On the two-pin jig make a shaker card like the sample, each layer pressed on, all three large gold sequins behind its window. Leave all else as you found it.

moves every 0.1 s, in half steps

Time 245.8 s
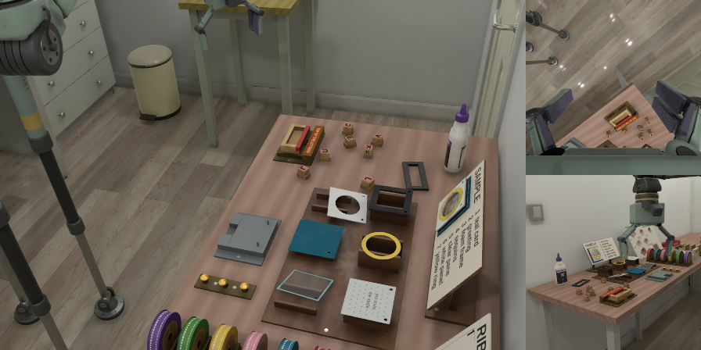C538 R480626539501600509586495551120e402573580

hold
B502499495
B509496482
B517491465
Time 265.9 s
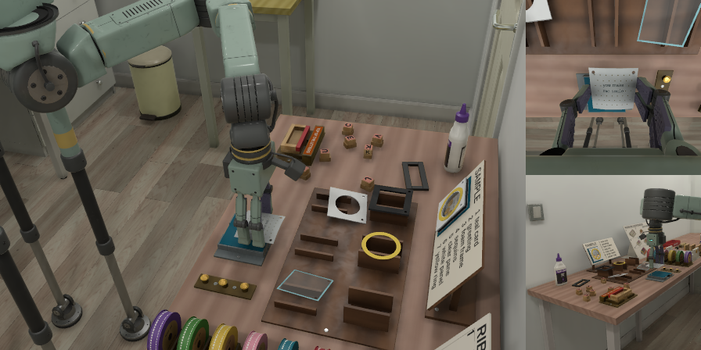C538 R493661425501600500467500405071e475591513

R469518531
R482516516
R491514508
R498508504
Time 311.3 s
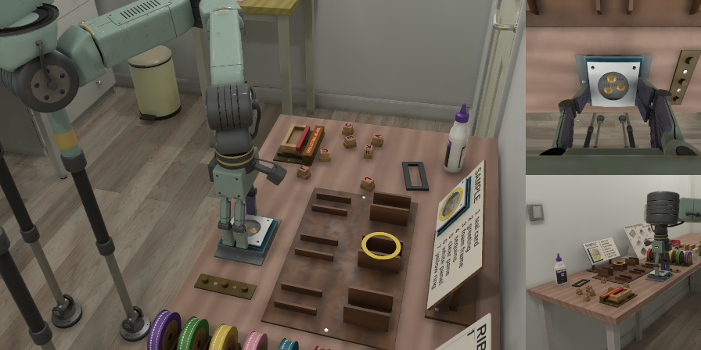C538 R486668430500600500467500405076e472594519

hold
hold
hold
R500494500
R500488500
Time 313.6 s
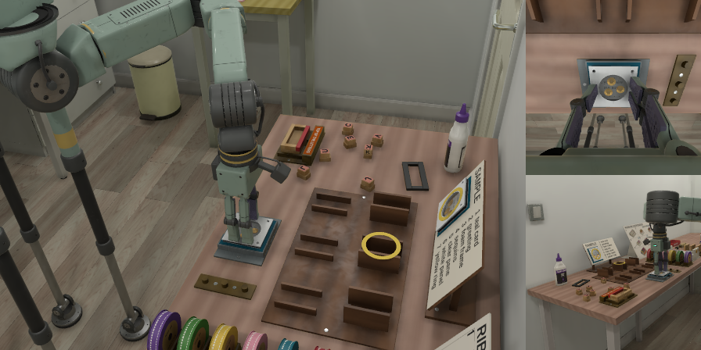C538 R488667429500600500467500405052e472593518

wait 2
R500498500
R503488500500500500521
R516474494
R533464488
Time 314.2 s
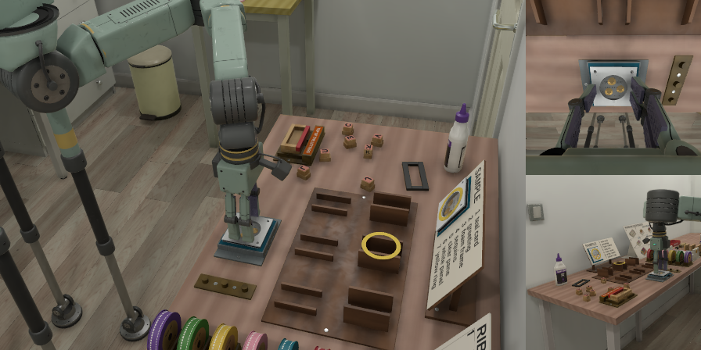C538 R489664429500600500467500405059e472592517

R559464478
R580472472
R590478468
R593484468e529504449
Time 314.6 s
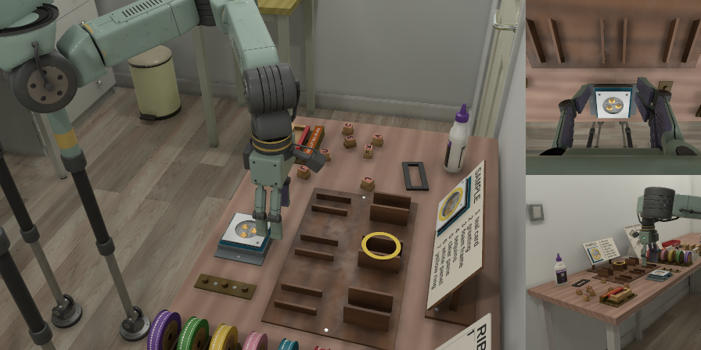C538 R502658425500600500467500405073e477590510

R590488468e529510446
R593492468
R593494468
R593496468
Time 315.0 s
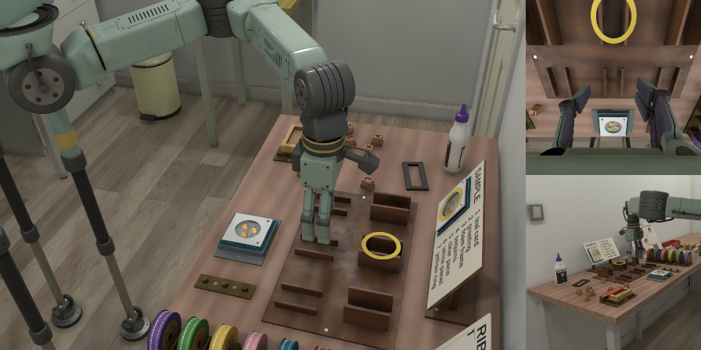C538 R523656417499600500467500405073e483592498

R588498468
R577502472
R563504480
R547504486
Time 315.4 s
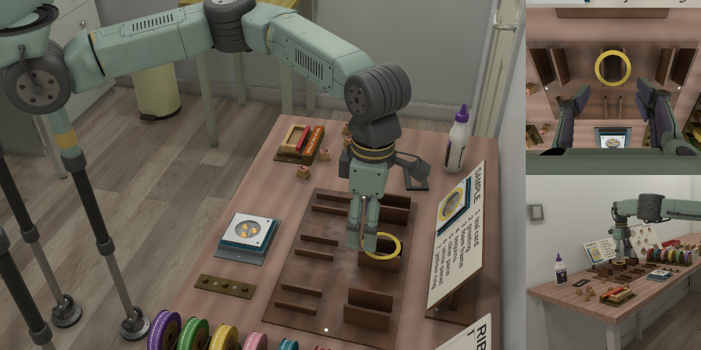C538 R540655411499600500467500405073e487594484

R532506490
R520506492
R510504496
R504502499
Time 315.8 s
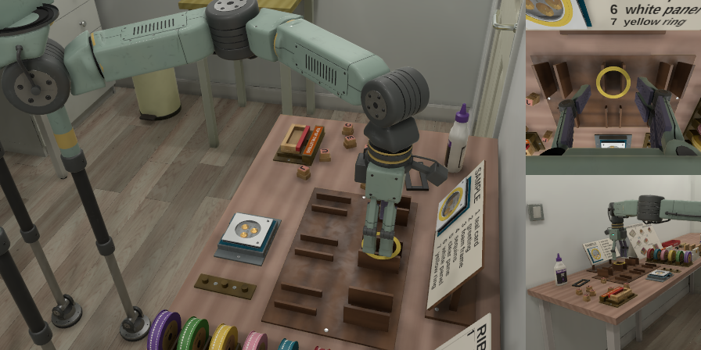C538 R545656410500600500467500405073e488594480

hold
hold
hold
R500508500500498500500
R501518499
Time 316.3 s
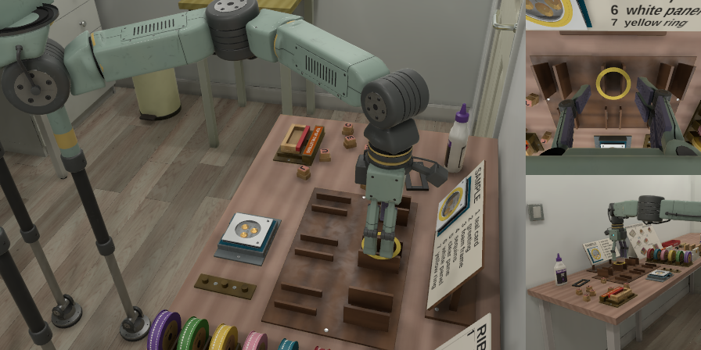C538 R545658410500600500468500405073e488595480

R501524499
R500522500
R500518500
R500514500
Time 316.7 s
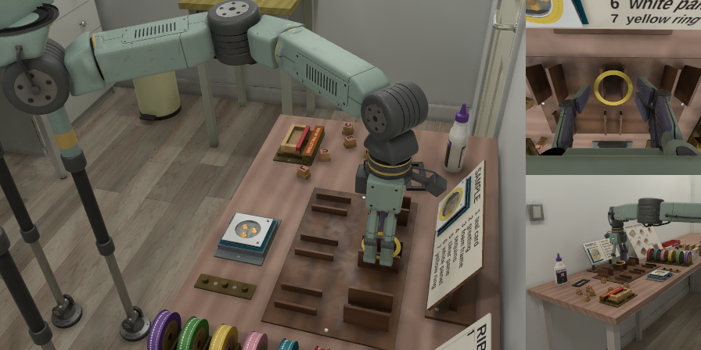C538 R545661410500600500468500405073e488597480

R500508500
R500504500
hold
R500500500500500500490
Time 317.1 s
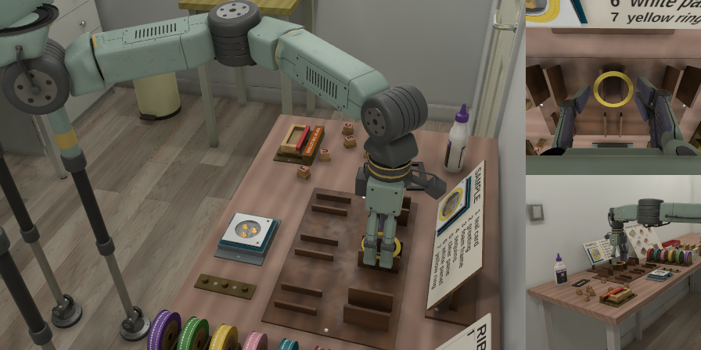C538 R545663410500600500468500405073e488598480

hold
hold
hold
hold
